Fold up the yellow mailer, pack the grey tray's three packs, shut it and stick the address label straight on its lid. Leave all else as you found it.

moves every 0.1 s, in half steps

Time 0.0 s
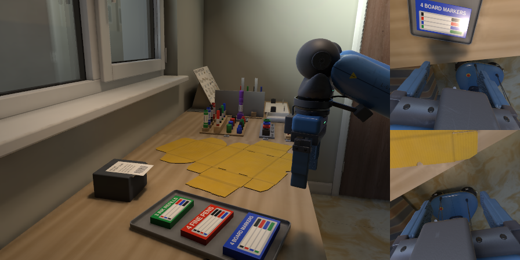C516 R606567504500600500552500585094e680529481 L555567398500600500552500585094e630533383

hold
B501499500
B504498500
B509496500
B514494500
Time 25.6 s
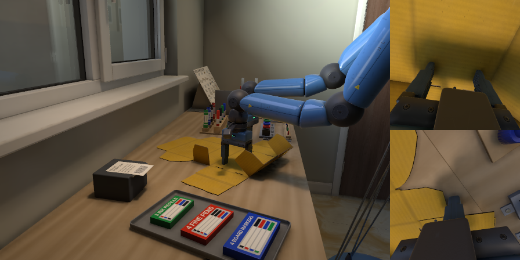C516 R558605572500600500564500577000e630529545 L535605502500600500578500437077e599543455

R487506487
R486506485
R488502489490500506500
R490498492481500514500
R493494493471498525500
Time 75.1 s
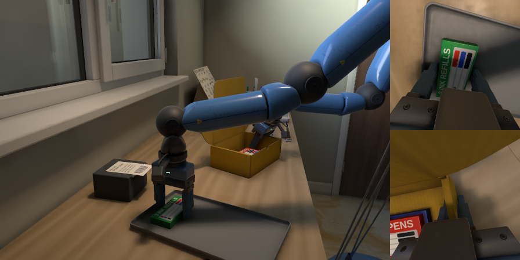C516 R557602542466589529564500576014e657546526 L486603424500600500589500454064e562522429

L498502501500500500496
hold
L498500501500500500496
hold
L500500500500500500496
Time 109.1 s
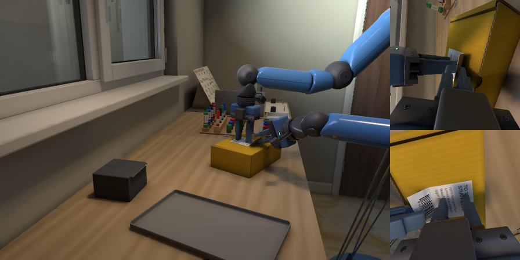C516 R544585517498600501423498564032e624526521 L555580508446541573533591473013e649546417

L521496477500500500507
L525490465
L528484461
R503520498 L517488475
hold
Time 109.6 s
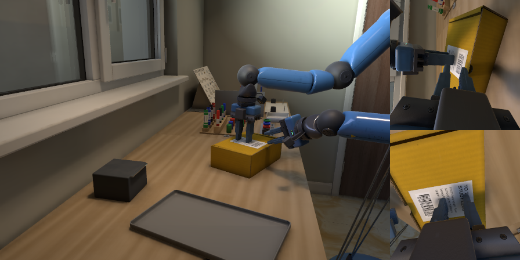C516 R544585517498600502423497563032e624526521 L562577500446541573533591473020e658542413

hold
hold
hold
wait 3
L493504500
hold
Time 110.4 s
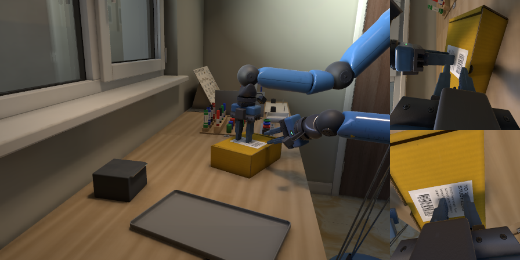C516 R544585517498600502423497563032e624527521 L561577500446541573533591473020e658542413

hold
hold
R502502499 L473484460489490483518
R507486496 L447466420479478466535
R531482474 L432460408474472459500
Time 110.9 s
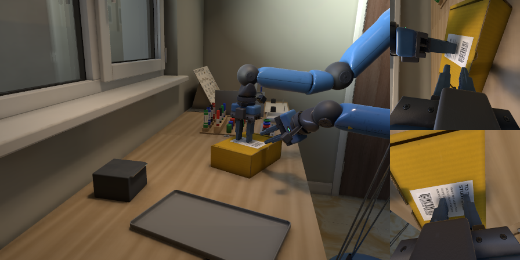C516 R544584516499600501423499563032e624527521 L555574492447553566545584469020e659543418

R556490453 L429460413473472458540
R543504466 L423460419472472459540
R516514488 L419460421472470459540
R500524500 L416462423472470459534
R498528501 L420466430475474461500
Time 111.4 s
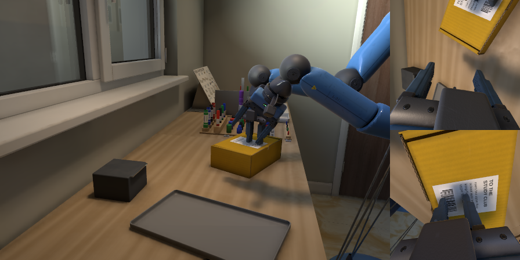C516 R552586510499600501423499563031e631532519 L535563470460584536580551469084e628550434

R500518500 L451476455484484475500
L483490485
hold
hold
L496502500
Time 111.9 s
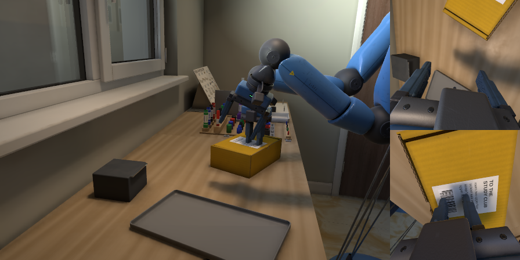C516 R552586510498600501423498563031e631532519 L529560464468591527587540472090e615549436

L496502500
R506492501499500498503
R512446504500502500500
R532418513504508507516
R566432522509514514500
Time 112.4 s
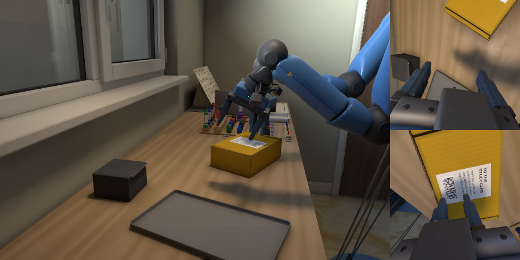C516 R557575512495600504425494566040e635535519 L528560464468591527588539472090e614549436

R591454528510518520530
R601462533511520529500
R605466535511522533515
R606468537514522529500
R606466537513524525514
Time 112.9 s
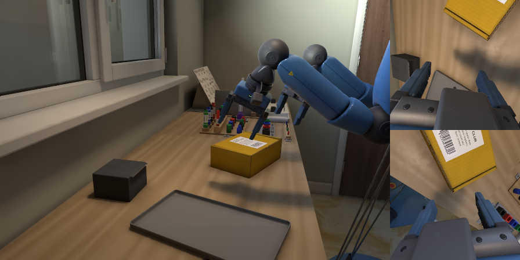C516 R585565521471594518445469577083e667548522 L528560464468591527587540472090e614549436

R605466535512524523500
R587472530512520519500
R547484518506510510500
R513494506
hold
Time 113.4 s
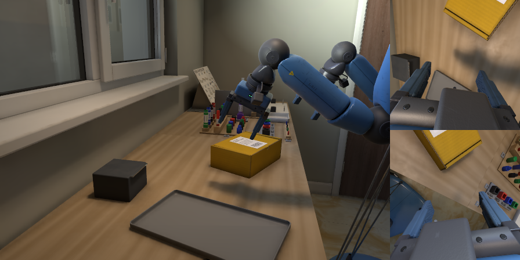C516 R599560526463589526458458581090e687550526 L529560464468591527587540472090e614549436

hold
hold
hold
R504500500
hold
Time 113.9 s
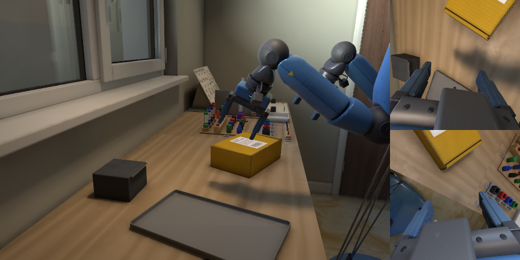C516 R600560526463589527458459581090e687550526 L529560464468591527587540472090e614549436

hold
hold
hold
R500500500
hold
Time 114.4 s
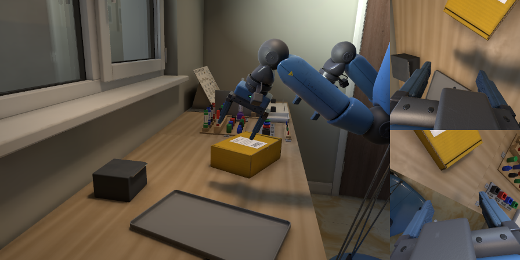C516 R599560526463589527458459581090e687550526 L528560464468591527587540472090e614549436

hold
hold
hold
hold
hold
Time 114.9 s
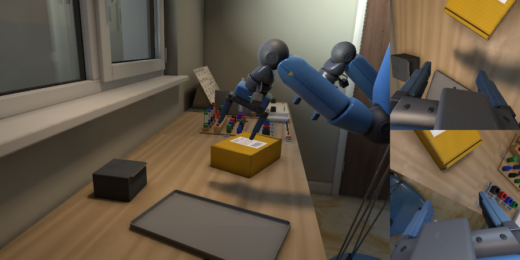C516 R599560526463589527458459581090e687550526 L528560464468591527587540472090e614549436

done
